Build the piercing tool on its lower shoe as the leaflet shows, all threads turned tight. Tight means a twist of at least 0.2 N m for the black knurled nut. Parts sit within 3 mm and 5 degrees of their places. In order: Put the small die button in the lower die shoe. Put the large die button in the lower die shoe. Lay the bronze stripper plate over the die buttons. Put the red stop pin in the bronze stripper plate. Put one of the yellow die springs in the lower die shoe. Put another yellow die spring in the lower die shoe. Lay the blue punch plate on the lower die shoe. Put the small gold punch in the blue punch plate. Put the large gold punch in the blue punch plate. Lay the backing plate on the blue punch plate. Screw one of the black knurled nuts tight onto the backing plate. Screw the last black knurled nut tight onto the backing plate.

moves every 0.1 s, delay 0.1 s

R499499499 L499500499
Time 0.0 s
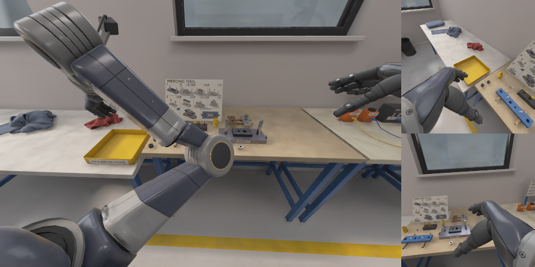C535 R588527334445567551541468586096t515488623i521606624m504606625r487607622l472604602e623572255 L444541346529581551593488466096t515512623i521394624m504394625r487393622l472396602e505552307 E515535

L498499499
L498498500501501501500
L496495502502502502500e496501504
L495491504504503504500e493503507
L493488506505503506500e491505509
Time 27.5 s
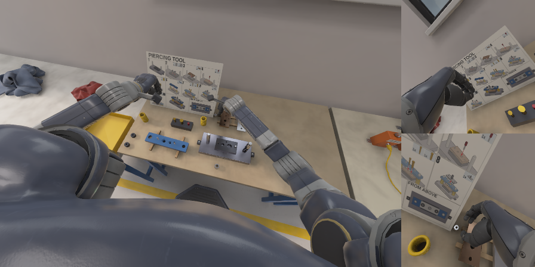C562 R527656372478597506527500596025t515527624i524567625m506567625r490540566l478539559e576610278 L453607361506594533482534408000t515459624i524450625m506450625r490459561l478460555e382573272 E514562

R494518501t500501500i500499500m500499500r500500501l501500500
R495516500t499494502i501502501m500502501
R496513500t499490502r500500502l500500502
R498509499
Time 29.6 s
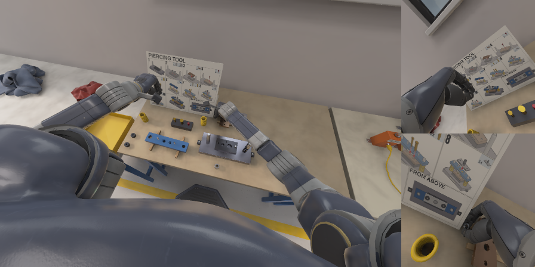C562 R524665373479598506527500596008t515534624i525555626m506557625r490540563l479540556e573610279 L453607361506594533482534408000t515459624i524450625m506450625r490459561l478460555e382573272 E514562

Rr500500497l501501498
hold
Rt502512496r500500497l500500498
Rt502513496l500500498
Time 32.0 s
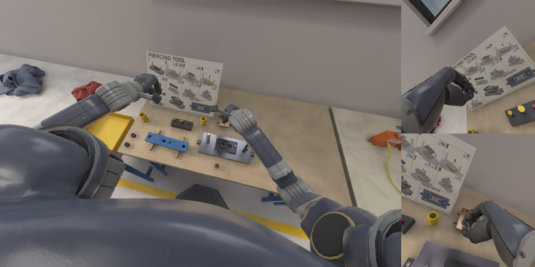C562 R530637340478597514535495593007t514534624i525554626m506557625r490543556l478542551e578622253 L453607361506594534482534408000t515459624i524450625m506450625r490459561l478460555e381573272 E514562

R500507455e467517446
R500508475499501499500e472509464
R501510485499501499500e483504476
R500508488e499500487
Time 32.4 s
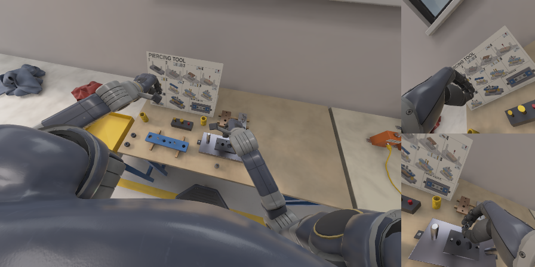C562 R530640327480597513538496593007t514534624i525554626m506557625r490543556l478542551e566627234 L453607361507594533482534408000t515459624i524450625m506450625r490459561l478460555e382573272 E514562

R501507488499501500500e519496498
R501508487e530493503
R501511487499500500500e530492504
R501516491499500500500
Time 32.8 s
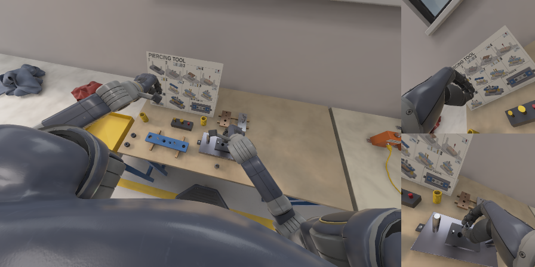C562 R530644322480597512539496592007t514534624i525554626m506557625r490543556l478542551e577625234 L453607361506594533482534408000t515459624i524450625m506450625r490459561l478460555e382573272 E514562

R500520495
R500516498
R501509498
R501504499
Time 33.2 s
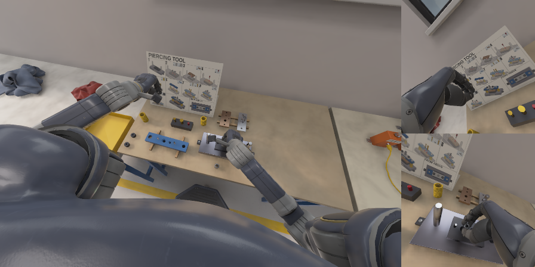C562 R530651321480597511539497592007t514534624i525554626m506557625r490543556l478542551e583623234 L453607361507594533482534408000t515459624i524450625m506450625r490459561l478460555e382573272 E514562

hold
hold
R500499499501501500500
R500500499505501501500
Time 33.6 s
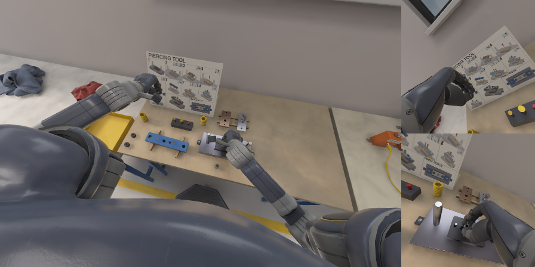C562 R530651321480597512539497592007t514534624i525554626m506557625r490543556l478542551e583623234 L453607361506594533482534408000t515459624i524450625m506450625r490459561l478460555e382573272 E514562

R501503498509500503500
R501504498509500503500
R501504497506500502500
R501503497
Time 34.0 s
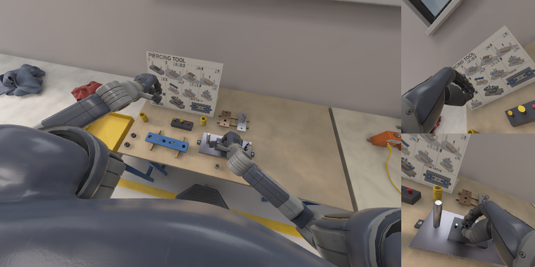C562 R530653321477595523540488591007t514534624i525554626m506557625r490543556l478542551e591619233 L453607361506594533482534408000t515459624i524450625m506450625r490459561l478460555e381573272 E514562

R501502498t504515495
R501501498
R501501496
R501500498496500499500t503513496i498492497m500494497
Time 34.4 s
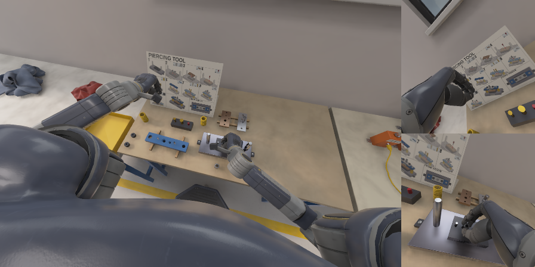C562 R530653320477594523540487591007t515534624i525554626m506557625r490543556l478542551e592618233 L453607361506594533482534408000t515459624i524450625m506450625r490459561l478460555e382573272 E514562

R500500500492500498500t503511497i498493497
R499500501491500498500
R499501501493500498500i497492497
R499501500496500499500
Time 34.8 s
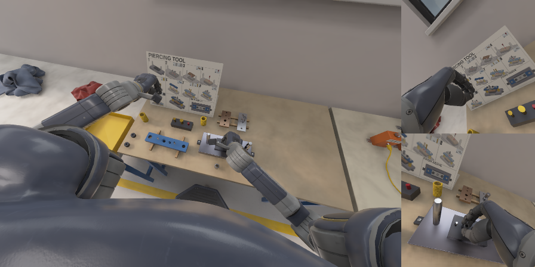C562 R530654321479597512539497592007t515534624i525555626m506557625r490543556l478542551e585622234 L453607361506594533482534408000t515459624i524450625m506450625r490459561l478460555e382573272 E514562

R499501499t502513496i497491497
Rt503515496m500493497
R500500499t503515495i498490496
Rm500492496
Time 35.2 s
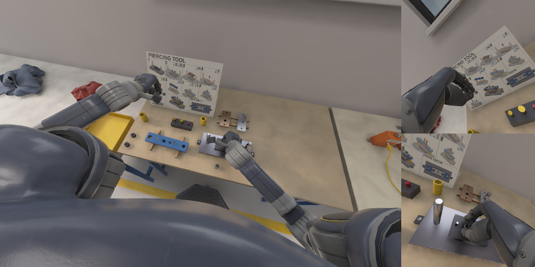C562 R530654321480597511539498592007t515534625i524555626m506557625r490543556l478542551e583622235 L453607361506594533482534408000t515459624i524450625m506450625r490459561l478460555e382573272 E514562

hold
Rt502511497i497493498m500494498
R500501499t501504499i499498499m500498499
Rt500499500i500501500m500501500
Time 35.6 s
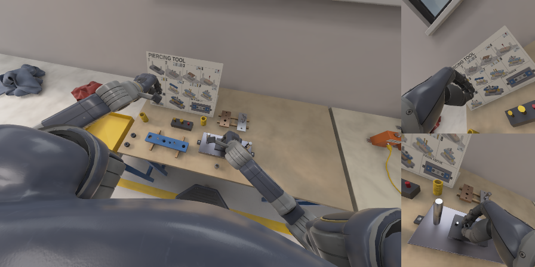C562 R530654321480597511539498592008t515534625i525555626m507557625r490543556l478542551e583622235 L453607361506594533482534408000t515459624i524450625m506450625r490459561l478460555e382573272 E514562

Rt500498500i500502500m500502500
R501501499t500497500i500503500m500504501
R501501499t500497500i500504500m500505501
Rt500495500i500511499m500509501r500498504l500499501
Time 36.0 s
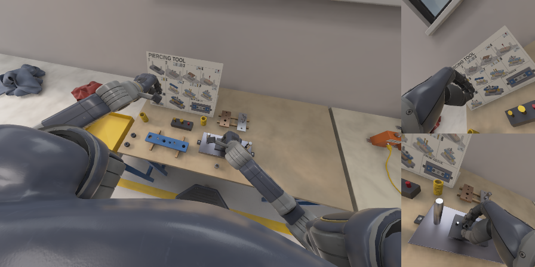C562 R530654321480597511539498592013t515530625i525558626m506559624r490543556l478542551e584622235 L453607361506594533482534408000t515459624i524450625m506450625r490459561l478460555e382573272 E514562

Rt500495499i499508499m500511501r500499503l500498505
Rt500495499m500510501r500498507l500499504
Rm500507501l500499503
Rt500502500r500500504l500500502
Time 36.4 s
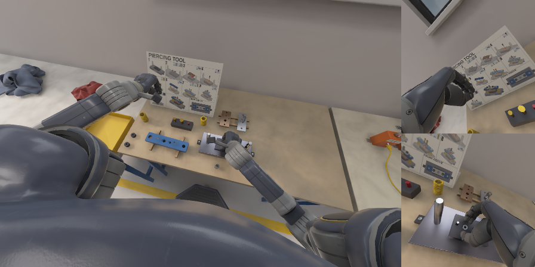C562 R530654321480597511539498592027t515525624i524566625m506567624r490540563l478540555e584622235 L453607361506594533482534408000t515459624i524450625m506450625r490459561l478460555e382573272 E514562

R501499499500499500500t500496500i500506500m499511501r500500502
R501490498500495499500t500492501i500510501m499517501r500500502l501500502
R501480497499490499500i500509500m499516500
R499479494499483498500m500502500r500500502l500500502e511495503
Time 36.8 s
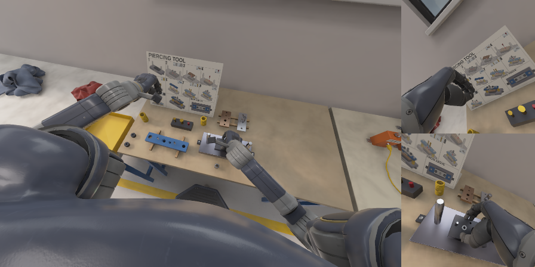C562 R530650320480598509532498595045t515519625i524575626m505583625r490541565l479540558e585622235 L453607361506594533482534408000t515459624i524450625m506450625r490459561l478460555e382573272 E514562

R497483491499478498500t500498500m501494500
R498488489500477497500l500500501
R497492488500477497500
R496494488500476498500l501499501
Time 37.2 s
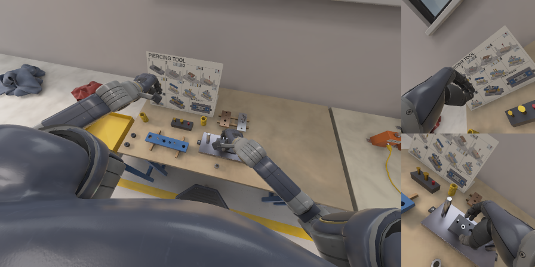C562 R528645316483598502499498600044t515517625i524576625m506577625r490541566l478540559e595617238 L453607361506594534482534408000t515459624i524450625m506450625r490459561l478460555e382573272 E514562

R497495488500476498500
R497496488501477498500
R496497488502477498500
R496498487502476498500
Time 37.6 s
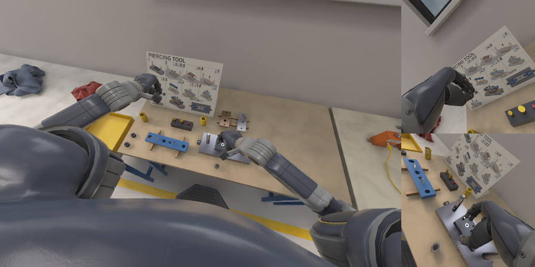C562 R527643311487599497464498593045t515517625i524576625m506577625r490541567l479539560e606608242 L453607361506594533482534408000t515459624i524450625m506450625r490459561l478460555e382573272 E514562

R497498487503476498500
R497498488504477498500
R496499488504477498500
R496499487503477498500
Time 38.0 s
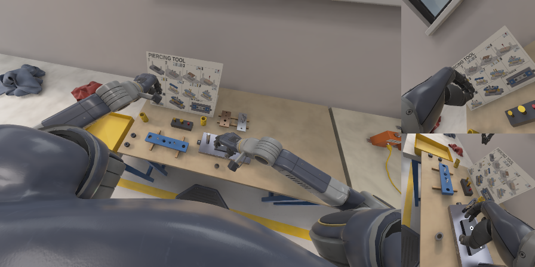C562 R525643306491600499433495574045t515517625i524576625m506577625r490541567l479539560e615597247 L453607361506594534482534408000t515459624i524450625m506450625r490459561l478460555e382573272 E514562

R497500487503477497500
R496501486503477497500
R496501486503477498500
R496503486502476498500
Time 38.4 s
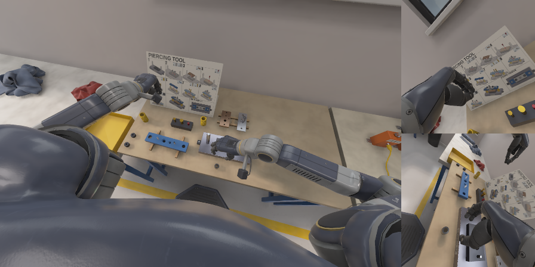C562 R523643300495600501411496546045t515517625i524576625m506577625r490541567l479539560e619585256 L453607361506594533482534408000t515459624i524450625m506450625r490459561l478460555e382573272 E514562

R496506486501476497500
R496510488500477497500
R497513490499479498500
R498515493499485499500
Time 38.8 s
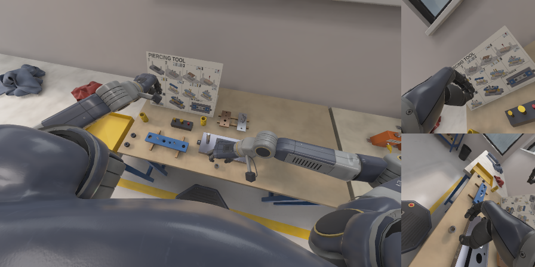C562 R522647296499600500401499513045t515517625i524576625m506577625r490541567l479539560e618577267 L453607361506594533482534408000t515459624i524450625m506450625r490459561l478460555e382573272 E514562

R500515496500492499500
R500512498
R501508499
hold
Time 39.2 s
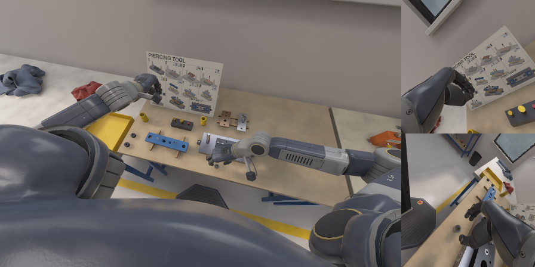C562 R522653295500600500400500506045t515517625i524576625m506577625r490541567l479539560e617579269 L453607361506594533482534408000t515459624i524450625m506450625r490459561l478460555e382573272 E514562

R500501499500500500500
hold
hold
hold
hold
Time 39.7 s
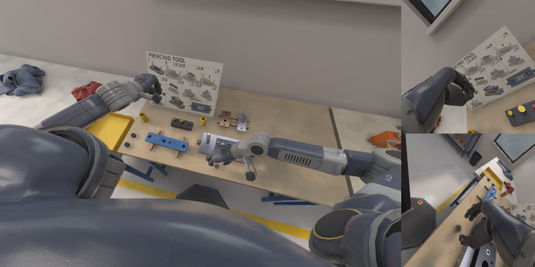C562 R522653295500600500400500506045t515517625i524576625m506577625r490541567l479539560e617579269 L453607361506594533482534408000t515459624i524450625m506450625r490459561l478460555e382573272 E514562

R500514498t500505500i500496500m500495500
R500529498
R500529498t500505500i500496500m500495500
R500521498t500505500i500496500m500495500
